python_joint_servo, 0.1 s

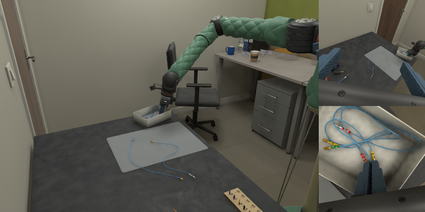R joints 82 99 -110 114 -118 58 64, 497 -729 25, 19 -20 -96, -63 -78 4, 3. L joints 48 35 -22 141 -111 71 15, 583 55 513, 48 -83 -29, -87 -49 -6, 110. Torso joints 712. Camera 1203 324 637, -50 -76 -41, -83 56 -2
right.servo_j([1.426, 1.734, -1.918, 1.995, -2.063, 1.008, 1.123])
right.gripper.move(0.003)
left.servo_j([0.845, 0.618, -0.376, 2.457, -1.938, 1.245, 0.266])
left.gripper.move(0.110)
torso.move(0.712)

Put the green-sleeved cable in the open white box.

right.servo_j([1.426, 1.735, -1.918, 1.995, -2.063, 1.007, 1.122])
right.gripper.move(0.005)
